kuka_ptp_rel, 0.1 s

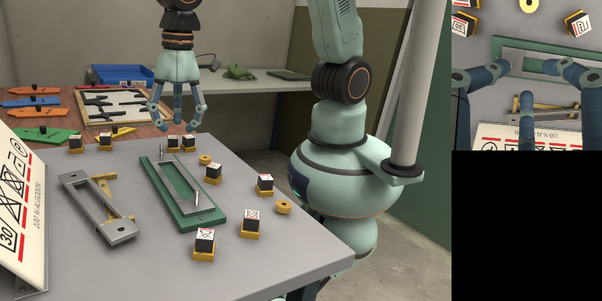R joints -20 11 104 -4 56 -64, 410 151 111, -1 -1 -100, 7 100 -1, 42, tips 0 -29 147, 25 14 147, -25 14 147. Torso joints 228. Base. Camera 443 774 323, -20 -90 -39, -98 19 8

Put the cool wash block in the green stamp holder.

PTP_REL {A1 3.22, A2 -0.08, A3 2.21, A4 0.19, A5 -2.55, A6 2.47}
GRIP(44.1)
